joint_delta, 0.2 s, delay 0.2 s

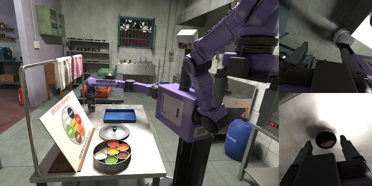R joints 82 74 101 55 -58 -111 48, 487 -652 58, 0 0 -100, -52 -86 0, 79. L joints 155 -14 -77 76 83 -139 -12, 340 478 453, 0 0 -100, 0 -100 0, 94. Torso joints 637. Base. Camera 684 663 573, -43 -86 -28, -90 44 6

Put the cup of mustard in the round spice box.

R490503492506495522493500 B500500500
